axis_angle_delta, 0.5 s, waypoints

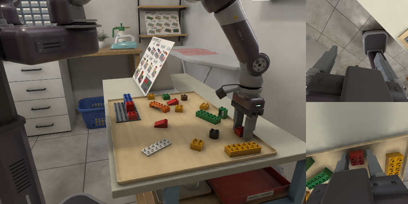R 318 -614 21, 0 1 -100, -73 -69 0, 46. L 411 261 312, -1 0 -100, -27 -96 0, 94. Base. Camera -341 -677 362, 79 49 -37, 52 -85 -2

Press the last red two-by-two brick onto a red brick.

right position: -0.1 0.4 0.7; gripper: 1.9
left position: 0.0 0.0 0.0
base: 0.0 0.0 0.0
